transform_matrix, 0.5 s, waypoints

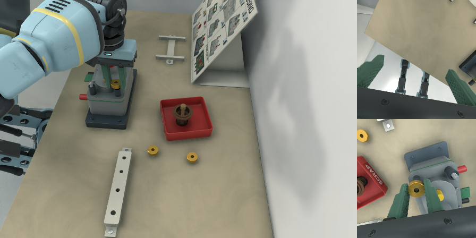R 407 -344 131, 1 -1 -100, -90 44 -1, 26. L 471 81 233, 0 0 -100, 0 -100 0, 110. Base. Camera 337 -944 661, 26 61 -75, 94 -33 5
right matrix: -0.440 -0.898 0.008 0.407 -0.898 0.440 -0.012 -0.344 0.007 -0.012 -1.000 0.131; gripper: 0.026
left matrix: 1.000 0.001 0.001 0.471 0.001 -1.000 0.000 0.081 0.001 0.000 -1.000 0.233; gripper: 0.110
base: 0.000 0.000 0.000

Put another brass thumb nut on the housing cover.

right matrix: 0.300 -0.954 0.010 0.405 -0.954 -0.300 -0.002 -0.342 0.005 -0.009 -1.000 0.129; gripper: 0.037
left matrix: 1.000 0.001 0.001 0.471 0.001 -1.000 -0.001 0.082 0.001 0.001 -1.000 0.234
